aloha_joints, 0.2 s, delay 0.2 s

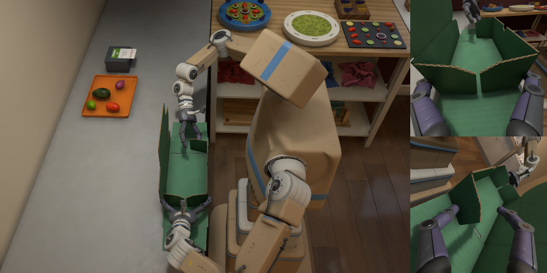R joints 69 52 -88 102 -40 35 80, 326 -116 55, -21 86 -47, 54 50 68, 73, tips 0 -46 146, 0 43 147. L joints 44 55 -68 104 -35 28 128, 332 114 34, -1 -94 -35, -100 1 0, 126, tips 0 85 138, 0 -87 137. Torso joints 437. Base. Camera 225 843 1219, 3 -65 -76, -100 -5 0
[0.769, 0.966, -1.182, 1.809, -0.604, 0.490, 2.231, 1.00, 0.000, 0.085, 0.138, 0.000, -0.087, 0.137, 1.209, 0.907, -1.530, 1.772, -0.706, 0.605, 1.394, 0.58, 0.000, -0.046, 0.146, 0.000, 0.043, 0.147, 0.437, 0.000, 0.000, 0.000]

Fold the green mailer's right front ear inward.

[0.771, 0.964, -1.183, 1.807, -0.607, 0.492, 2.231, 1.00, 0.000, 0.069, 0.145, 0.000, -0.065, 0.146, 1.265, 0.699, -1.567, 1.777, -0.738, 0.546, 1.212, 0.55, 0.000, -0.043, 0.145, 0.000, 0.043, 0.147, 0.437, 0.000, 0.000, 0.000]
